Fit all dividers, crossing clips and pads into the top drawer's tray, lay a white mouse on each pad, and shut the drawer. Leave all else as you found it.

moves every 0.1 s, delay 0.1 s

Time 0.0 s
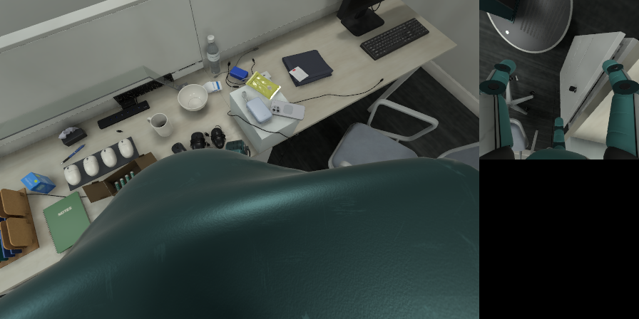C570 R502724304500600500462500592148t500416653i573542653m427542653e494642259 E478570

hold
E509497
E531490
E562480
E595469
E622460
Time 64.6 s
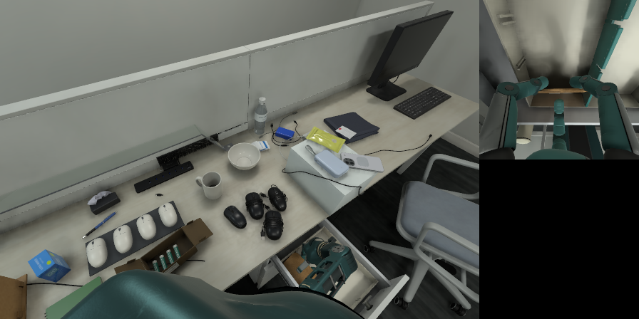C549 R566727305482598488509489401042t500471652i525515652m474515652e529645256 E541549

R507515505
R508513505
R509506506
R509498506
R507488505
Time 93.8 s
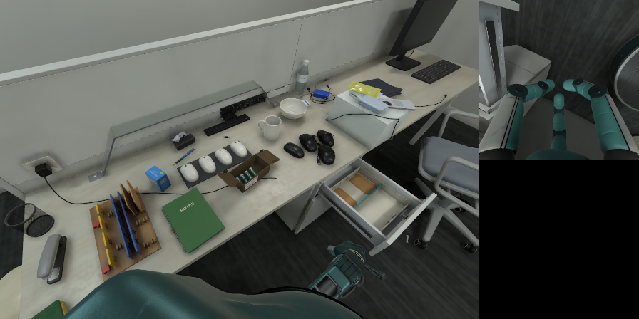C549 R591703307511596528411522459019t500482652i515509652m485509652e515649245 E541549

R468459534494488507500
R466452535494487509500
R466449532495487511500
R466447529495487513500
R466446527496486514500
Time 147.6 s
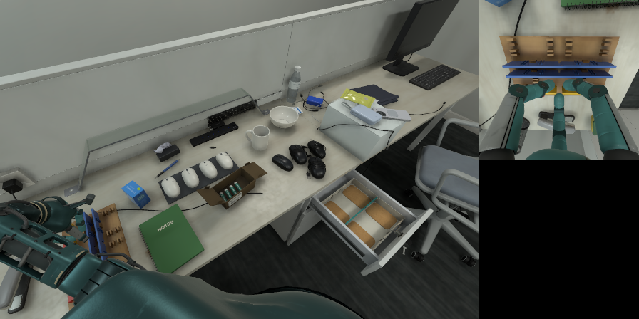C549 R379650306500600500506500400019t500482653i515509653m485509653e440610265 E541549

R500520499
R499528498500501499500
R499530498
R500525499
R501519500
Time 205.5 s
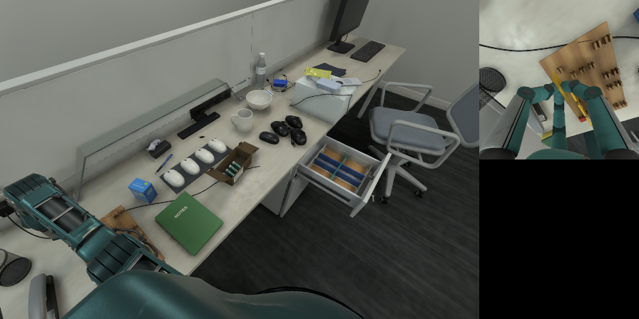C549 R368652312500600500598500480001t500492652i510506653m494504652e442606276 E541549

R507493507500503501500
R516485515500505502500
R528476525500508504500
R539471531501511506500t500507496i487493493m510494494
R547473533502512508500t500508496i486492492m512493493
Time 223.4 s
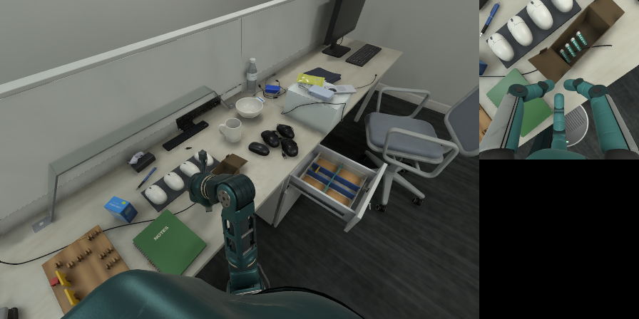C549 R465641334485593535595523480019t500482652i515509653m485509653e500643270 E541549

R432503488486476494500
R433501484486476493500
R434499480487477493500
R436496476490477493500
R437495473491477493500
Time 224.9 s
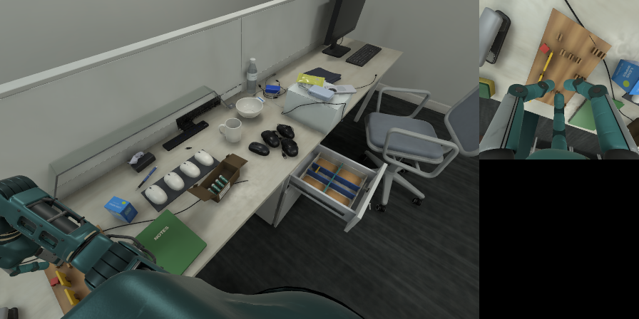C549 R373645285502600498569500573019t500482652i515509653m485509653e442608273 E541549

R490520491
R497514498501500501500
R500508501
hold
hold
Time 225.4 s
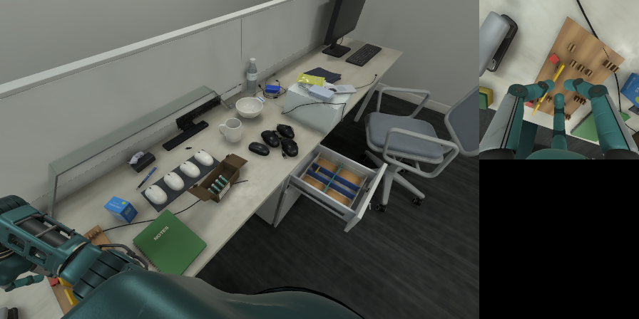C549 R369653282501600500566499575019t500482652i515509653m485509653e439607269 E541549

hold
R500508501
R500517501500500501500
R500523501
R500524501
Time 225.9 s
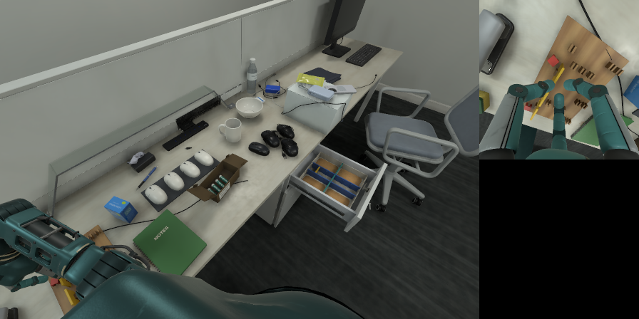C549 R369658282500600500566500575019t500482652i515509653m485509653e440608269 E541549

R500521500
R500516500
R500510500
R501507500
hold
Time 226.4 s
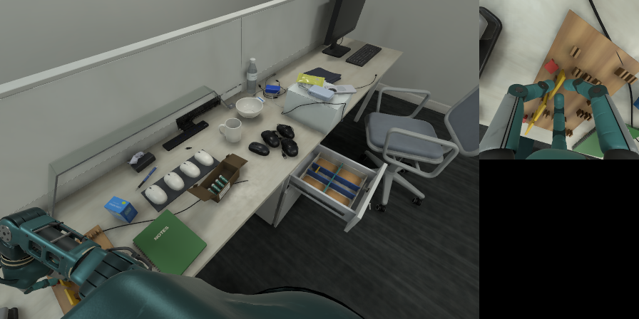C549 R369667282500600500566500575019t500482652i515509653m485509653e441610269 E541549

R500501500
Rt500503500i497498500m503499500
Rt500505500i495497500m504497500
Ri495497499
Rt500505500i494497499m505497500
Rt500499500i495497500m505497500
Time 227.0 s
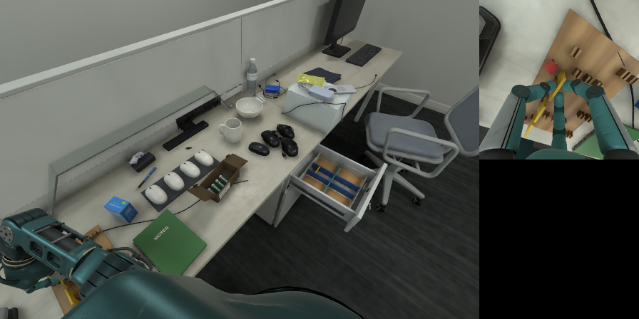C549 R369667282500600500566500575010t500486653i511507653m488507653e441610269 E541549

Rt500499500i499500500m505497500
Rm506497499
Rt500504499i496498498m504498498
Rt500509496i490495495m507496495
Rt500513494i486492492m511493492
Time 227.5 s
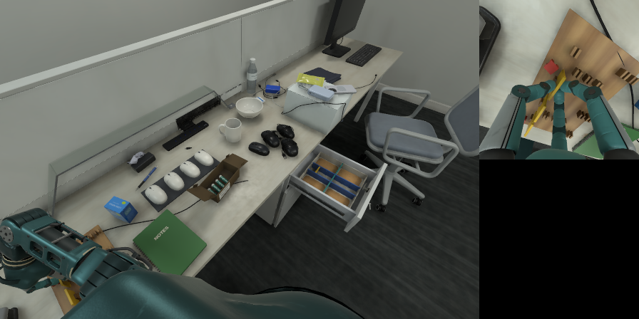C549 R369667282500600500566500575005t500485653i509505652m493504653e441610269 E541549

Rt500513493i487492492m513493491
R500497500m512493492
R500493500t500512494
R500489500m511493493
R500486500
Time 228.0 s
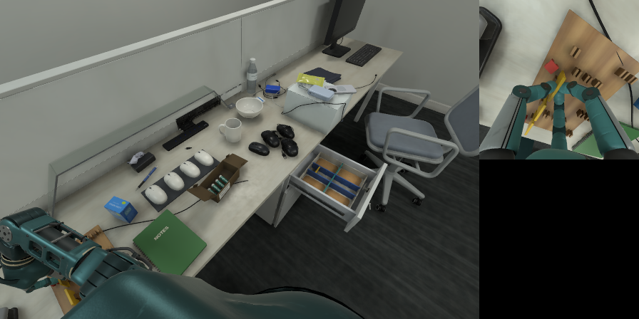C549 R369666282500600500566500575002t500487652i507504652m494504652e441610269 E541549

R500481500
R500476500
R500476500
R501479500m511492493
R501488500m510492493
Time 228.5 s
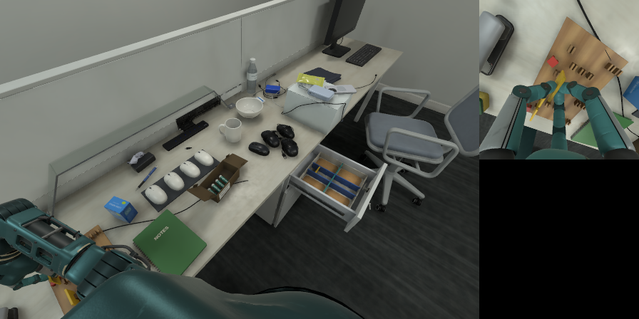C549 R369655282500600500566500575002t500487652i507504652m494504652e440608269 E541549

R500496500i489492493m510492493
Ri489492493m510492493
Ri489492493m510492493
R501499501499500501500i489492493m510492493
R508493508496501503500i489492493m510492493
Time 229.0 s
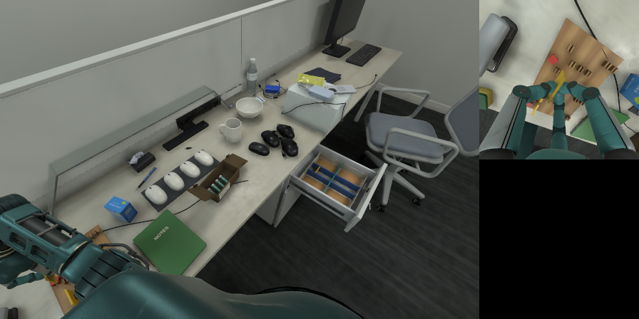C549 R369652282500600500566500575002t500487652i507504652m494504652e440608269 E541549

R518486517493501505500i489492493m510492493
R532478527490500509500i489492493m510492493
R543473534488499512500i489492493m510491493
R551474536491499514500i489492493m509491493
R556479534494499514500i489492492m509491493
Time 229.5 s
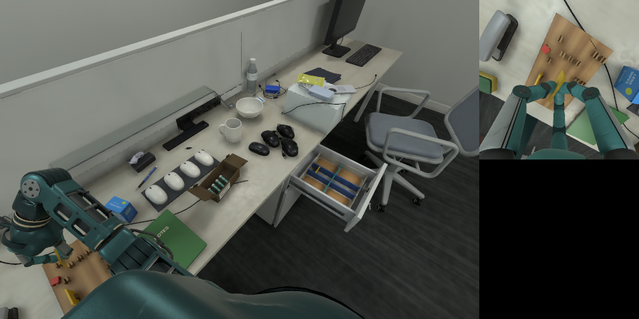C549 R381643293486598486565519573002t500487652i507504652m494504652e451615279 E541549

R560486531498501514500i489492492m509491493
R561492528501502514500i489492492m509491493
R563496526505505514500i489492493m509491493
R564499524507508514500i489492493m509491493
R565500522509511512500i489492493m509491493
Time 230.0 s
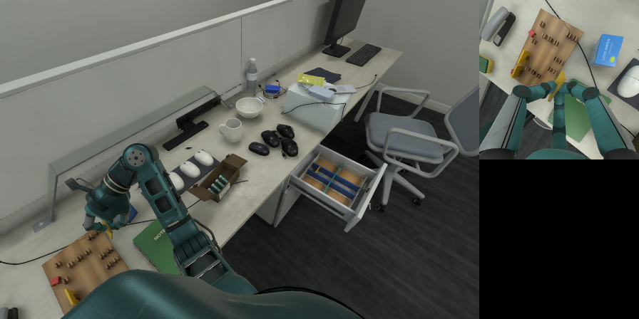C549 R415635311456589489560538571002t500487652i506504651m494504652e481632284 E541549

R565500520511515510500i489492493m509491494
R564498518511518507500i489492493m509491494
R564497517511520505500i489492493m508491494
R565496515511521502500i489492493m509490493
R565496512510522500500i489492493m509490493
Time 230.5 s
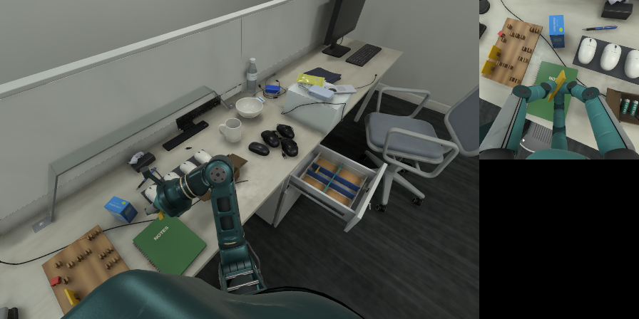C549 R449634322445580522574535558002t500487652i507504652m494504652e503642273 E541549

R565496509508523498500i489492493m508490493
R565498507506524496500i490491493m508490493
R565500504504525495500i490491493m508490494
R565503501502525495500i490491493m508490494
R565508499500525496500i490491493m508490494
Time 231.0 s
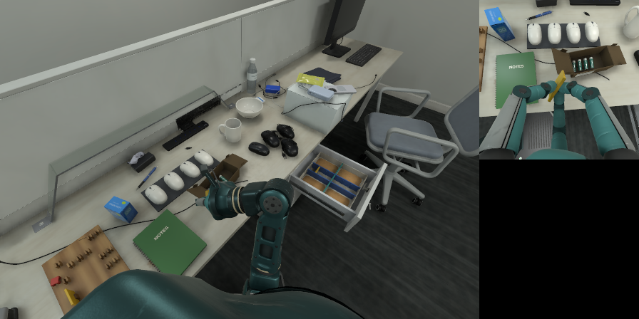C549 R481632326462578550592527529002t500487652i507504652m494504652e512645264 E541549

R565513498498525496500i490492493m508490494
R563518496495525497500t500513494i490492493m508490494
R561523495492524498500i490492493m508490494
R559530495490522499500i490492493m508490494
R557534495489520499500i490492493m508490493
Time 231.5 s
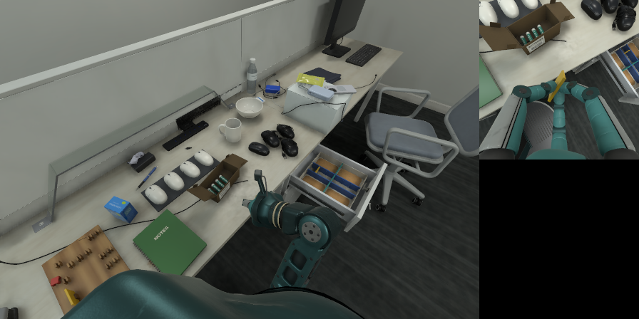C549 R519642324492583555596521481002t500487653i507504652m494504652e517648253 E541549

R556538494488518500500i490492493m508490493
R555540493486517501500i490492493m508490493
R554540492485517501500i490492493m508490494
R554539491484516502500i490492493m507490494
R554539488484517503500i490492493m507490494
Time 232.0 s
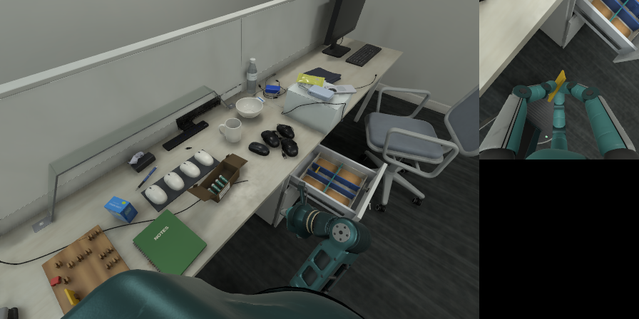C549 R549662320505594534584515448002t500487653i507504652m494504652e522647254 E541549

R553539485484518504500i490492493m507490494
R550538481485518505500i491492493m507490494
R546536478486517505500i491492493m507490494
R535529480489514504500t499513493i491492494m507490494
R523521484492510503500i491492494m507490494
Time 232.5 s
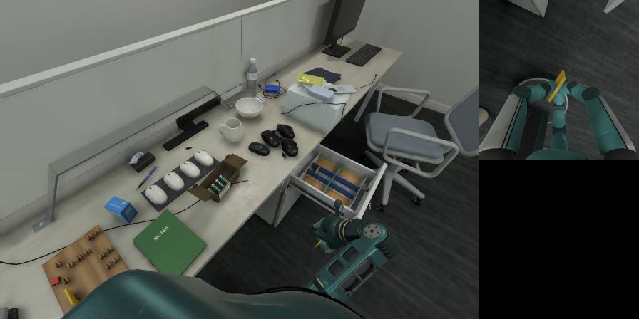C549 R575682310501600506563504422002t500487653i507504651m494504652e534643257 E541549

R511511492i491492494m507490494
R503503498499502499500i491492494m507490494
R501500500t499513493i491492494m507490494
Rt499513493i491491494m507490494
Rt499513493i491491494m507490494
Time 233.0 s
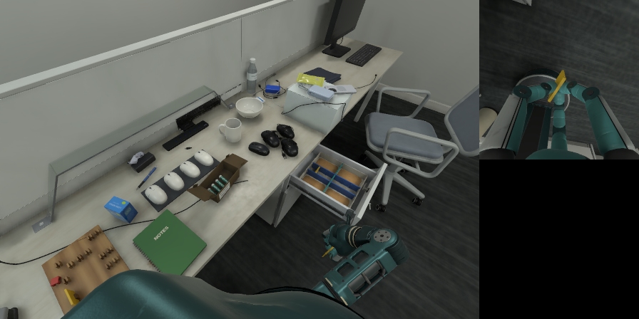C549 R579686306500600501557501418002t500487652i507504652m494504652e535643257 E541549

Rt499513493i491491494m507490494
Rt499513493i491491493m507490494 B503500501
Rt499513493i491491493m507490494 B509500503
Rt499513493i491491493m507490494 B518500506
Rt499513493i491491494m507490494 B528500510
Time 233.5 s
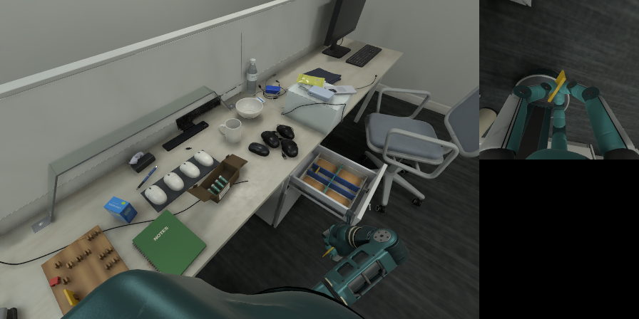C549 R580686307500600501557501418002t500487652i507504652m494504652e535643258 E541549

Rt499513493i491491494m507490494 B537500513
Rt499513493i491491494m507490494 B544501516
R500501501t499513493i491491493m507490494 B551501519
Rt499513493i491491493m507490494 B558501520
Rt499513493i491491493m507490494 B563501521
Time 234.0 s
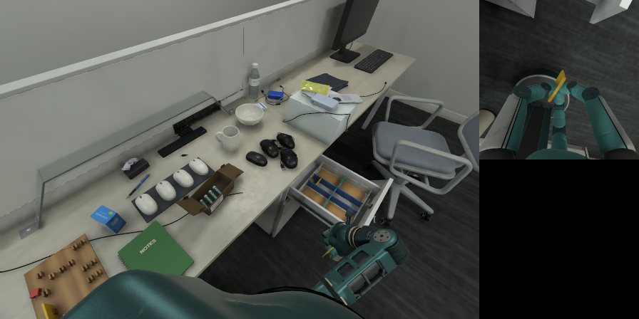C549 R579686307500600501557501418002t500487652i507504652m494504652e537643260 E541549

Rt499513493i491491494m507490494 B567502523
Rt499513493i491491494m507490494 B569502524
Rt499513493i491491494m507490494 B570502524
Rt499513493i491491494m507490494 B569502523
Rt499513493i491491493m507490494 B567501522
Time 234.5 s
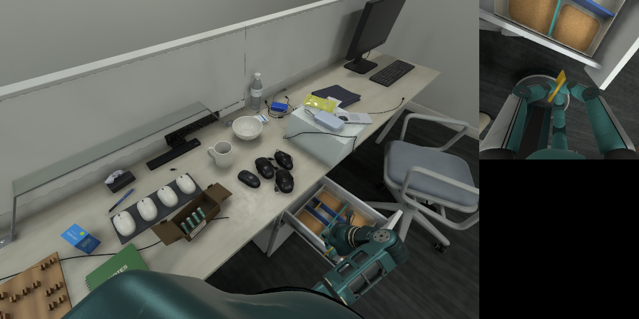C549 R579686306500600501557501418002t500487652i507504652m494504652e535643257 E541549

Rt499513493i491491493m507490494 B564501521
Rt499513493i491491493m507490494 B559501521
Rt499513493i492491494m507490494 B554501520
Rt499513493i492491494m507490494 B547501516
Rt499513493i492491494m507490494 B539501513
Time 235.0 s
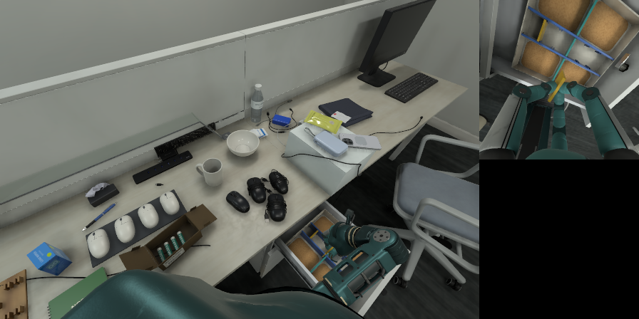C549 R579687306500600501557501418002t500487652i507504652m494504652e534643257 E541549

Rt499513493i492491494m507490494 B530501510
Rt499513493i492491494m507490494 B521500506
Rt499513493i492491494m507490494 B512500503
Rt499513493i492491494m507490494
Rt499513493i492491494m507490494
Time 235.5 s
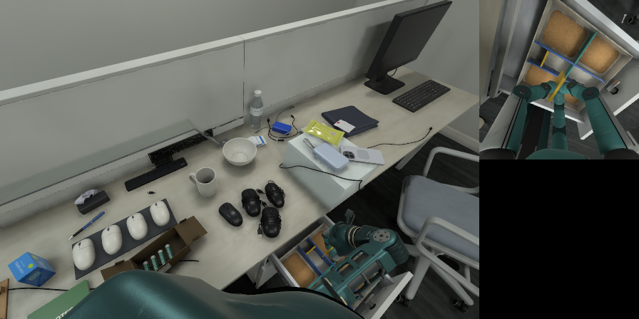C549 R579687306500600501557501418002t500487652i507504652m494504652e534643256 E541549

Rt499513493i492491494m507490494
Rt499513493i492491494m507490494
Rt499513493i492491494m507490494
Rt499513493i492491494m507490494
Rt499513493i492491494m507490494
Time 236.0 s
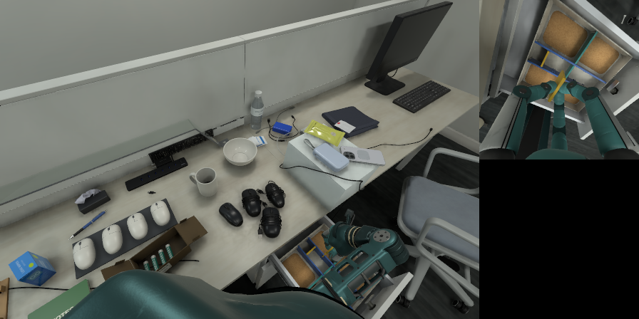C549 R579686306500600501557501418002t500487652i507504652m494504652e535643257 E541549

Rt499513493i492491494m507490494
Rt499513493i492491494m507490494
Rt499513493i492491494m507490494
R500505500t499513493i492491494m507490494
R500514500t499513493i492491494m507490494
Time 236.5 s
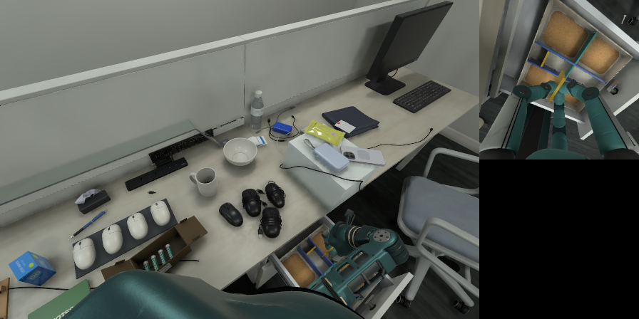C549 R579687306500600501557501418002t500487652i507504652m494504652e535643257 E541549

R500524500t499513493i492491494m507490494
R499535500t499513493i492491494m507490494
R499538500t499513493i492491494m507490494
R499531500t499513493i492491494m507490494
R500521500t499513493i492490494m507490494
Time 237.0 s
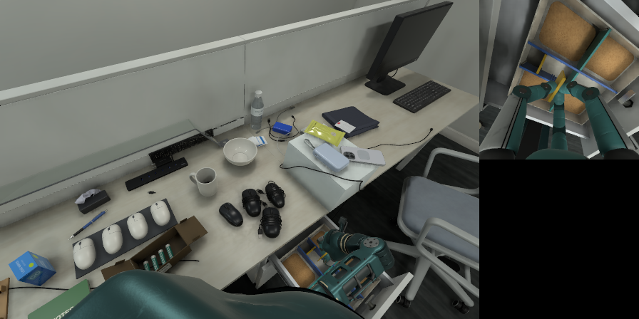C549 R579702306499600501557501418002t500487652i507504652m494504652e534643256 E541549

R500514500500500500500t499513493i492490494m507490494
R500507500t499513493i492490494m507490494
R500503500t499513493i492490494m507490494
Rt499513493i492490493m507490494
Rt499513493i492490493m507490494
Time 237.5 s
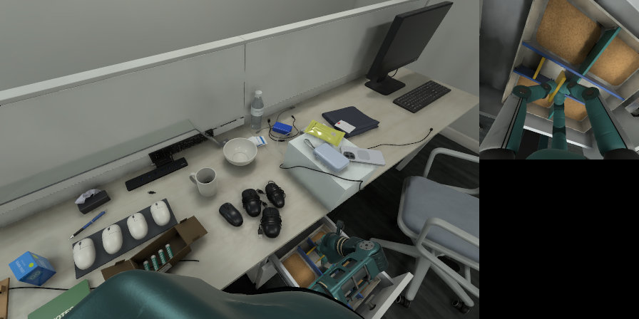C549 R579708307499600501557501418002t500487652i507504652m494504652e534643256 E541549

Rt499513493i492490493m507490494
R500500500500499499500t499513493i492490494m507490494
R499500500500499498500t499513493i492490494m507490494
R499502499500499498500t499513493i492490494m507490494
R500504500t499513493i492490494m507491494
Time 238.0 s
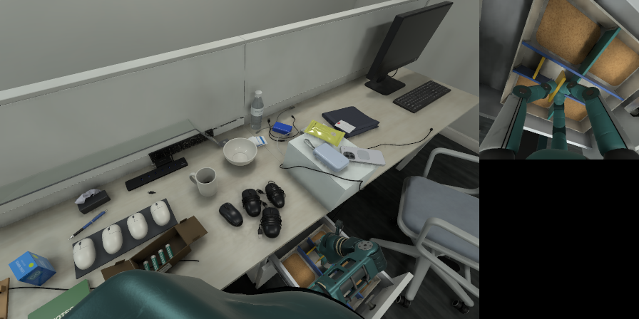C549 R579708306501600501558500419002t500487652i507504652m494504652e533643256 E541549

R500505500t499513493i492490494m507491494
R500505500t499513493i492490494m507491494
R500506500t499513493i492490494m507491495
R500506500t499513493i492490494m507491495
R500507500t499513493i492490493m507491494
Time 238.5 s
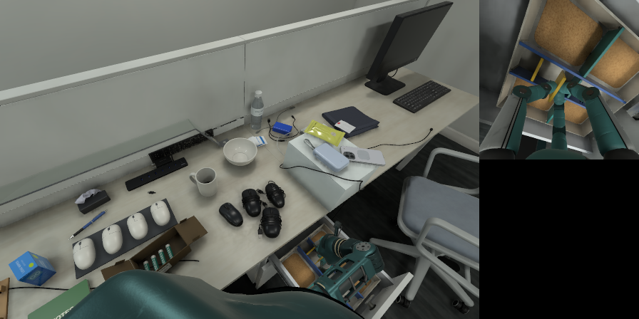C549 R579711306502600501558500419002t500487652i507504652m494504652e533643256 E541549

R499508499t500511495i487493492m512493492
R499506500
hold
R500501500
hold
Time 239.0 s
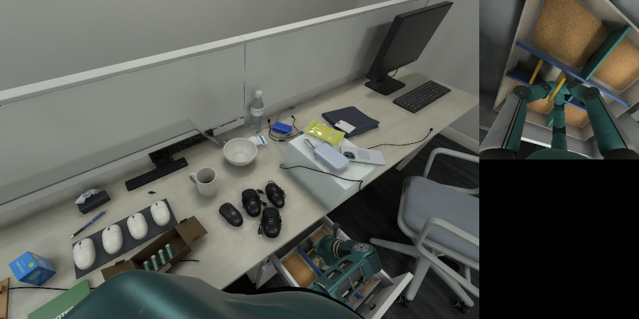C549 R579713306502600501558500419001t500487652i506504651m494503651e533643256 E541549

hold
R500502500
R500505500
R500507500
R499509500
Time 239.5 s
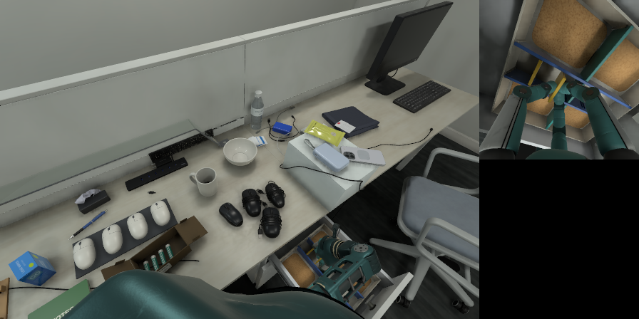C549 R579715306502600501558500419001t500487652i506504651m494503651e534643257 E541549

R500508500
R500506500
R500503500
hold
R500500500t500507496i493496495m507496495
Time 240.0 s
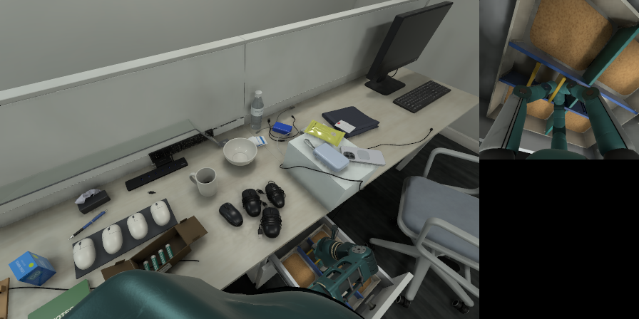C549 R579718306502600501558500419001t500487652i506504651m494503651e535643257 E541549

Rt500500498i502501499m497502499
Rt500495500i509505501m491505501
Rt500495501i510506502m490506502
Rt500495501i510506502m491505502
Rt500498500i504502501m496502501
hold
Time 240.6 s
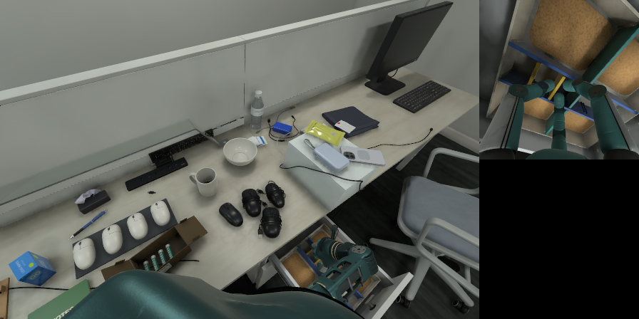C549 R579718306502600501558500419019t500482653i515509652m485509652e535643257 E541549

R500500500t500501500
R500496500
R500491500
R500485500
R500481500
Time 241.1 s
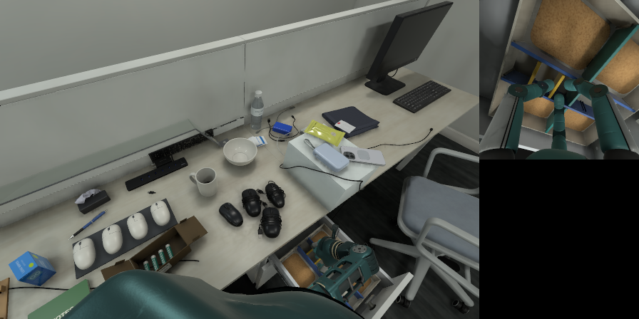C549 R579716306502600501558500419020t500482653i516509653m484509653e534643257 E541549

R499483499
R499488499
R500493500
hold
hold
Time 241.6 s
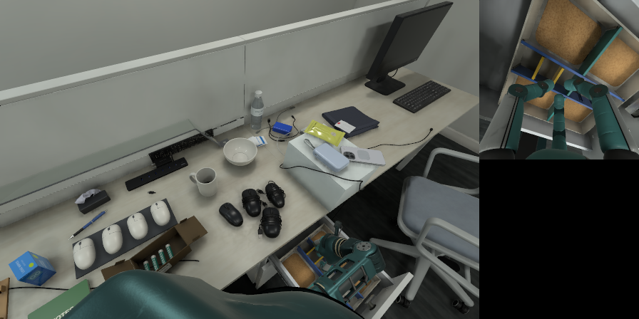C549 R579709306502600501558500419021t500482653i516509653m484509653e533644256 E541549

hold
R501493501
R501487501
R500484500
R499484499
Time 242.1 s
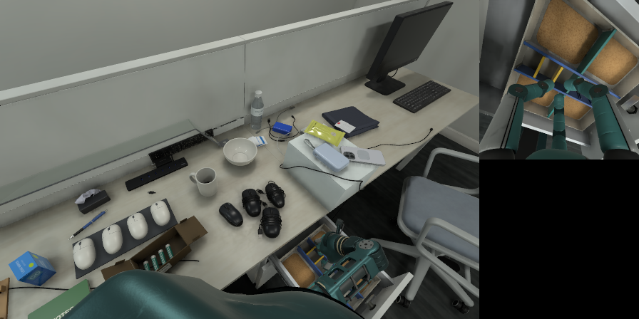C549 R579705306502600501558500419021t500482653i516509653m484509653e533643256 E541549

R500489500
R500497500
R500500500
hold
hold
B494500500
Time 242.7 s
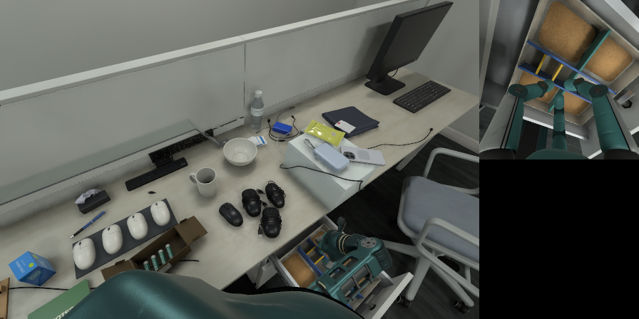C549 R579701306502600501558500419021t500482653i516509653m484509653e532644256 E541549

B484500500
B473500500
B463500500
B453500500
B445500500
